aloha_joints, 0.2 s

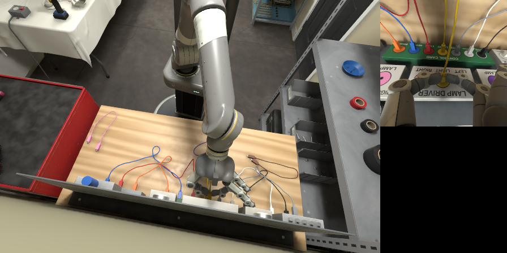R joints -33 17 -7 98 -17 43 -81, 653 273 1020, 47 13 -87, -19 98 4, 6, tips 0 -16 157, 30 123 159, 0 14 159, -30 127 155. Torso joints 645. Base. Camera 760 216 1666, -45 -11 -89, -30 95 3
[-0.574, 0.293, -0.119, 1.712, -0.305, 0.749, -1.408, 0.04, 0.000, -0.016, 0.157, 0.030, 0.123, 0.159, 0.000, 0.014, 0.159, -0.030, 0.127, 0.155, 0.645, 0.000, 0.000, 0.000]

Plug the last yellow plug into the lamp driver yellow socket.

[-0.582, 0.289, -0.123, 1.712, -0.316, 0.762, -1.393, 0.00, 0.000, 0.004, 0.144, 0.030, 0.125, 0.157, 0.000, -0.019, 0.136, -0.030, 0.126, 0.156, 0.645, 0.001, 0.000, 0.000]
